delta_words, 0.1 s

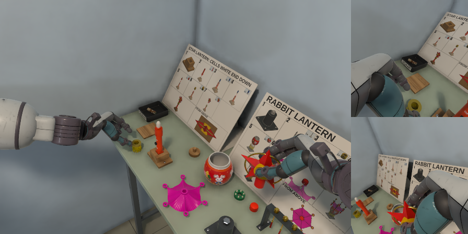R 217 497 458, -63 71 33, 46 0 89, 28, tips 22 32 153, 29 80 155, 6 80 154. L -177 692 778, 69 71 9, 13 0 -99, 31, tips 21 -23 153, 22 -93 155, 9 -54 93. Base. Camera 770, 0 61 79, 100 0 0

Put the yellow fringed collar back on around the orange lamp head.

R down 1 tipaway 0 close 15t501523493i500484495m501492497 L down 1 tipaway 0 close 1t500500500i500500500m500500500 B500500500
